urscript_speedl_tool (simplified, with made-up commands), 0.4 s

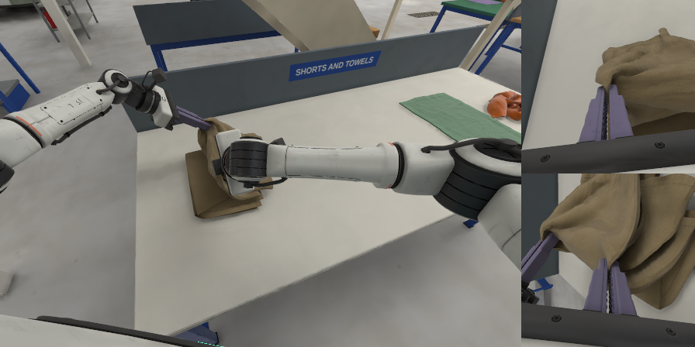R -101 417 398, -33 70 63, 24 71 -66, 4. L -181 416 577, 62 68 38, 42 11 -90, 5. Base. Head 9 49. Camera 1360, 0 75 66, 100 0 0

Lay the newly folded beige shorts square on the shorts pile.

right: speedl(in_tool([-0.018, 0.012, 0.009, 0.00, 0.00, 0.00]), a=5)
right: rq_move(255)
left: speedl(in_tool([-0.020, -0.001, -0.003, -0.01, -0.03, 0.00]), a=5)
left: rq_move(255)
set_base([0.000, 0.000, 0.000])
set_head([0.00, 0.00])
